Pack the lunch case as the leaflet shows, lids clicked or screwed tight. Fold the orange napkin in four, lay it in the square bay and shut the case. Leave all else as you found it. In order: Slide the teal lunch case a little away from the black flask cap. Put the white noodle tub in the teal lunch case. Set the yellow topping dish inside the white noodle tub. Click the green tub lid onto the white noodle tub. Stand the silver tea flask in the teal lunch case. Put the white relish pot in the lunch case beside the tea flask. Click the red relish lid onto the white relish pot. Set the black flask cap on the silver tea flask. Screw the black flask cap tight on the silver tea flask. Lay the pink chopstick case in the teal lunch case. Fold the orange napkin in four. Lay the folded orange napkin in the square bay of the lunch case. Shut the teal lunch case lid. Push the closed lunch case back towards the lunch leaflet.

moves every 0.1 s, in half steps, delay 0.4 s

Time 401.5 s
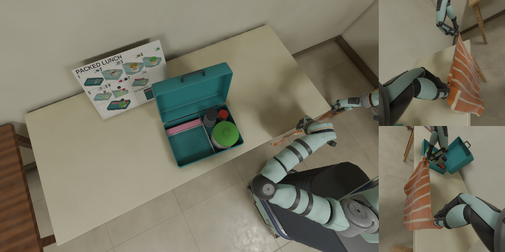C571 R684716344507600497406507534000t512533605i518541605m504541606e777665347 L636716321498600493469493405000t512461604i520458605m504462604e574684254

R462522581505510507500 L460522580508490499500
R462518581504510505500 L461518577506490500500
R463512578504508505500 L462512576504492500500
R463508578502508504500t502517494 L463508578504492500500
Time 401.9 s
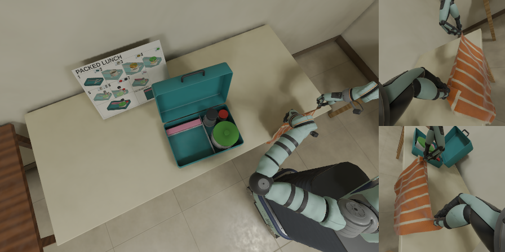C571 R677727359503600498408504540000t512533605i518541605m504541606e772673351 L628727336499600496475496403000t512461604i520458605m504462604e576695257

R461504579 L461504579
R462504576503506501500 L463504578503494501500
R462504576503508501500 L463504578503492501500
R464500574503506501500 L465502573503494501500
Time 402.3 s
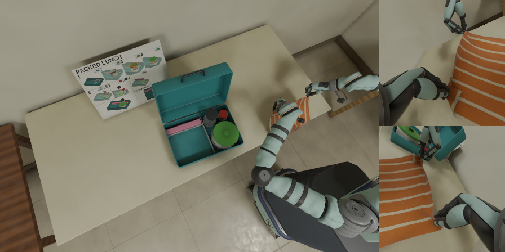C571 R668732377500600499411501546000t512533605i518541605m504541606e763679353 L620732354500600499480499402000t512461604i520458605m504462604e581700265

R475488549503504501500 L477488549503496503500
R491478519 L491476519503496503500
R512486476 L512484476503498501500
R529500440503498501500e551490503 L529500440503502501500
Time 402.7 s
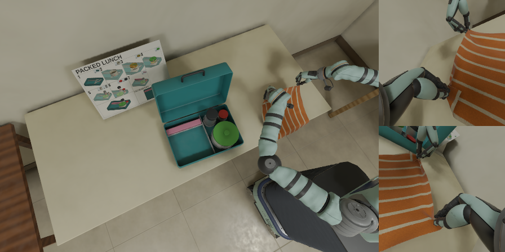C571 R660735394501600498413501550000t512533605i518541605m504541606e750684354 L611735371501600499485499401000t512461604i520459605m504462604e590700276

R538510424501496502500e559492501 L538510424503506501500
R537516422500496500500 L538516424
R528514438500496500500 L529514440499504498500
R521508457498496501500 L521510457
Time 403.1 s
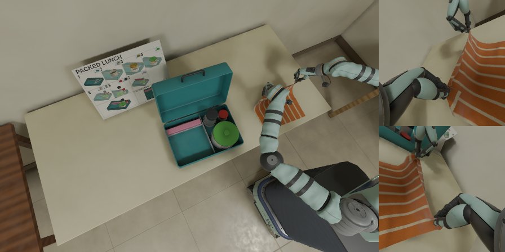C571 R660734393500600500413500550000t512533605i518541605m504541606e749683354 L612734370499600500486500401000t512461604i520459605m504462604e589700276

R513504473 L513504473
R507500486 L507500486497502499500
R503498492 L503498492
R502498495 L502496495
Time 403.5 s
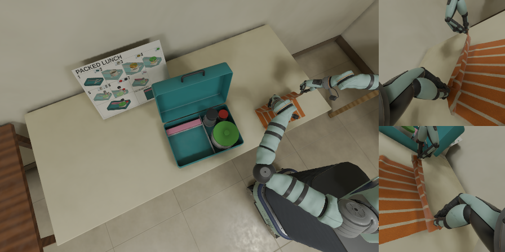C571 R666737381499600501412499548000t512533605i518541605m504541606e758683354 L618737357499600501483501402000t512461604i520459605m504462604e584703268

hold
hold
R501496497
hold
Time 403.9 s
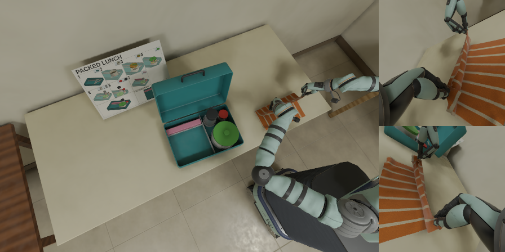C571 R668738378499600500412499547000t512533605i518541605m504541606e761683354 L619738355500600500482500402000t512461604i520459605m504462604e583703266

R501498493 L500500496500502500500
R503510475501502502500 L498510486504508498500
R503524455504504505500 L495522472507516497500
R504532442505506507500 L495532463507520497500
R505534439505504507500 L495534461509520496500
R509534444505502507500 L501534461509518496500
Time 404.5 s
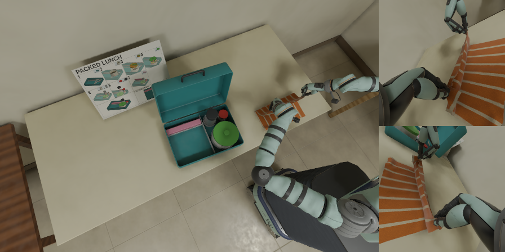C571 R668739376499600500412499548000t512533605i518541605m504541606e762684353 L619739354500600501479501402000t512461604i520459605m504462604e582704264

R512532452504498509500 L505532461509512496500
R512530460504496509500 L509530464507508497500
R511528469503496507500 L509530470506504498500
R508524482 L508524482504502498500
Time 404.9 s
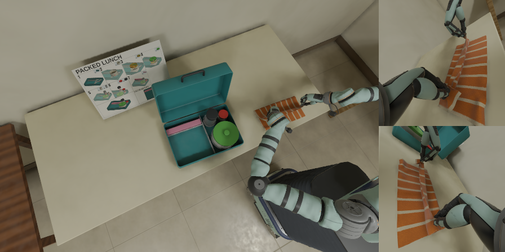C571 R669746365495600504414493550000t512533605i518541605m504541606e764688353 L618746347503600507466508406000t512461604i520458605m504463604e580709256

R503520492 L503518492502502499500
R501512497 L501512497
R502504499 L502504499
R504500498 L502500499
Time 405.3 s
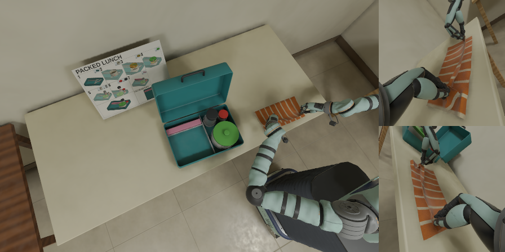C571 R671753357488599506413487548000t512533605i518541605m504541606e768696351 L620753340505599512462513409000t512461604i520458605m504463604e578714247

hold
R501498497 L501498497
hold
hold
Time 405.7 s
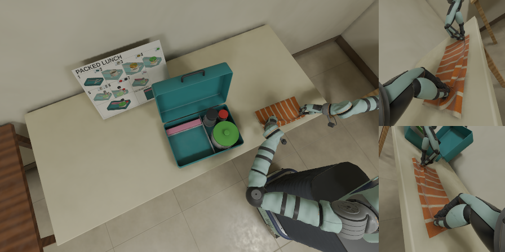C571 R671756357488599506413487548000t512533605i518541605m504541606e769699350 L620756340506599513461514409000t512461604i520458605m504463604e579716246

hold
Li499498500m500497500
Li500497500
Li500497501
Li499497500m500497500
Li499497500m500497500
Li499497500m500497500
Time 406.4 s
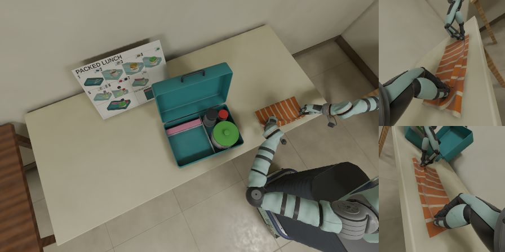C571 R671756357488599506413487548000t512533605i518541605m504541606e769699350 L620756339506599513461514409000t513460604i520457606m504462604e579717245

Li499497501m500497500
Li499497501m500497500
Li499497501m500497500
Li498497500m500497500
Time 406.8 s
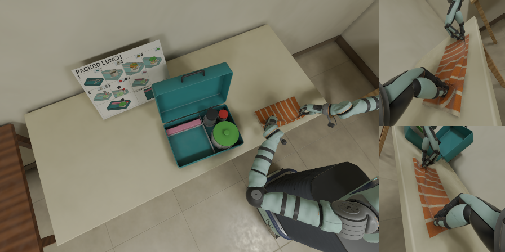C571 R671756357488599506413487548000t512533605i518541605m504541606e769699350 L620756339506599513461514409000t513455603i520450607m504457604e579716245

Li498497500m500497500
Li498497500m500496500
Li499497500m500496501
Li500497500m500495501
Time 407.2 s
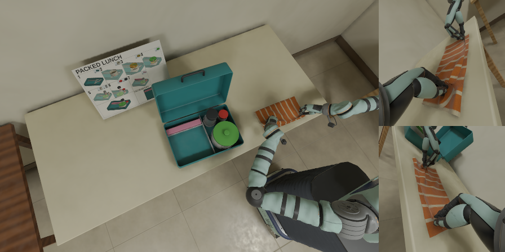C571 R671756357488599506413487548000t512533605i518541605m504541606e769699350 L620756339506599513461514409000t514453601i519445608m504454604e579716245

Li500497500m500495501
Li500497500m500495501
Li500497500m500495501
Rt502514495i499493497m500497497 Lt498520505i501511497m500502501
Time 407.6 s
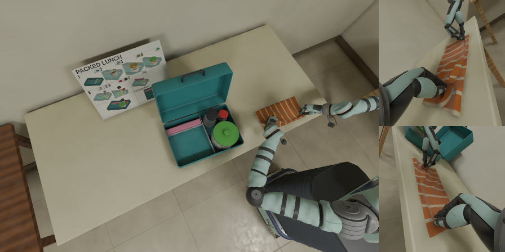C571 R671756357488599506413487548000t512533605i518541605m504541606e769699350 L620756339506599513461514409000t514450600i517441608m504451604e579716245

Rt501502498i500506501m499507499 Lt499529505i501504498m500498501
Rt501488499i500516501m499516500 Lt499531504i500498498m500493500
Rt501484499i500520501m500520501 Lt500521501i500492499m500491500
Rt501483500i500518500m500515500 Li500495499
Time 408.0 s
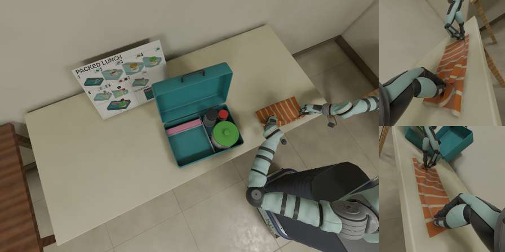C571 R671756357488599506413487548000t512533605i518541605m504541606e769699350 L620756339506599513461514409000t514449600i517438608m504445605e579716245

Rt500490500i500511499m500508499
Rt500496500i500504499
hold
hold
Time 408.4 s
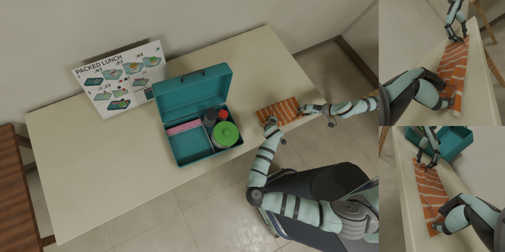C571 R671756357489599506413487548022t513522605i518556606m503558606e769699350 L620756339506599513461514409030t513481605i518439606m504439606e579717245

hold
R505494496 L500492494
R514486492 L496484484
R520476490501498502500 L493476479500502500500
R519468488501492502500 L494470481500508500500
R515460489500486500500 L495460483500514500500
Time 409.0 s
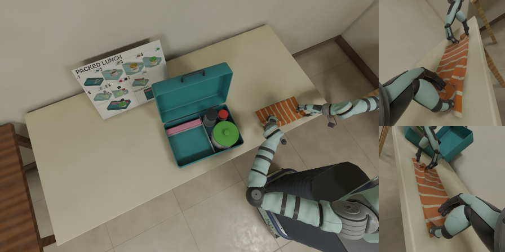C571 R671756357488599506413487548034t513516605i518562605m503562605e769699350 L620756339506599513461514409034t513484605i518438605m504437606e579716245

R516450491499480498500e516444502 L493448483500520500500
R514448492500478500500 L495450487500522500500
R510458494500482500500 L498460490500518500500
R507472495500488500500 L499472492500512500500
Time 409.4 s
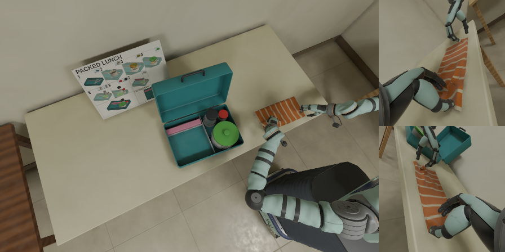C571 R674752355487599506412486545034t513516605i518562605m503562605e773695350 L619752336506599513459514410034t513484605i518438605m504437606e577713242

R503484497500492500500 L500484494500506500500
R502492499 L501490497500504500500
R502494499 L501492497
hold
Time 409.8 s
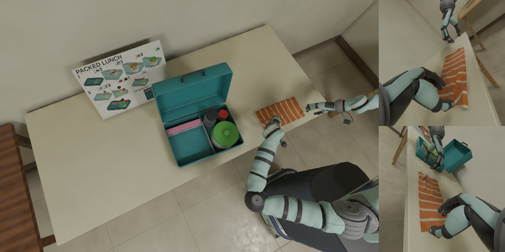C571 R677742354487599505406486532034t513516605i518562605m503562605e777685350 L617742333508599512446514417034t513484605i518438605m504437606e574706242

hold
hold
R486502493499490498500 L503500503498496501500t500494500i500505500m500506500
R469508489500480496500 L505504507496494502500
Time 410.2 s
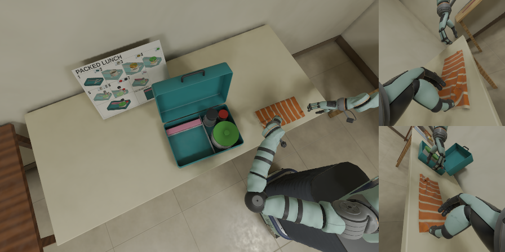C571 R677740354487599505405486529034t513516605i518562605m503562605e777683349 L617740333508599512443514419034t513484605i518438605m504437606e574705241

R460510488500476496500 L505508507494494502500t500494500i500505500m500506500
R458510487500474494500 L505508507494492502500t500495500i500505500m500506500
R458510487500472494500 L507506506497492503500t500496500i500505500m500506500
R458510487500472496500 L507506506497492503500t500496500i500505500m500506500
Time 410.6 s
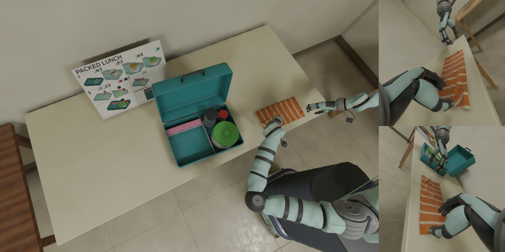C571 R675741353488599503404487524034t513516605i518562605m503562605e776683350 L618740333507599511444513418029t513481605i518440605m504440606e574705242

R458510487500472496500 L507506506494492502500t500495500i500505500m500506500
R458510487500472496500 L507508506494492502500t499495500i500505500m500506500
R458510487502472495500 L508508508497492503500t499495500i500505500m500506500
R458510487502474495500 L508506508497494503500t500495500i500505500m500506499
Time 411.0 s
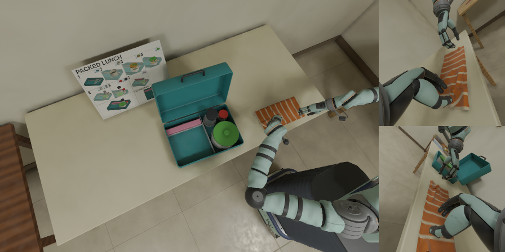C571 R665744350492600501400492503034t513516605i518562605m503562605e765683353 L619743335505600508449509415016t513475605i518446605m504448606e575705245

R458510487500474496500 L507506506494494502500t500495500i500505500
R460512486500474496500 L507508506494492502500t500494500i500506500
R464518487500476496500 L507516506497494503500t500497499i500502499
R474526489501482497500 L506524504497496503500t501493497i499505498m500503499
